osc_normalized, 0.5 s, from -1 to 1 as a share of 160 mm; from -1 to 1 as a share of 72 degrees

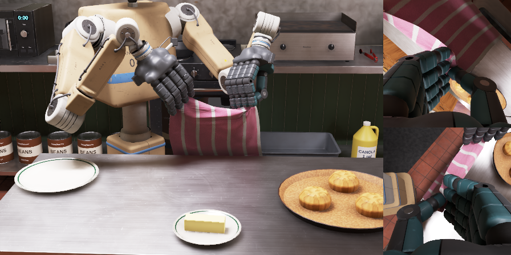R 492 -167 1115, 26 51 -82, 96 -19 19, 0, tips 0 -17 180, 43 3 183, 14 3 183, -14 3 183, -43 3 183. L 622 -1 1106, 20 -55 -81, 20 83 -52, 0, tips 0 16 180, 43 -4 184, 14 -4 184, -14 -4 184, -43 -4 184. Camera 1705 -1188 1592, -70 62 -34, 67 75 -1

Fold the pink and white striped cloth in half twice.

[0.323, -0.296, -0.218, -0.074, 0.006, -0.011, 1.00, 0.000, 0.000, 0.000, 0.000, 0.000, 0.000, 0.000, 0.000, 0.000, 0.000, 0.000, 0.000, 0.000, 0.000, 0.000, 0.249, -0.265, -0.237, 0.175, 0.044, 0.008, 1.00, 0.000, 0.000, 0.000, 0.000, 0.000, 0.000, 0.000, 0.000, 0.000, 0.000, 0.000, 0.000, 0.000, 0.000, 0.000]
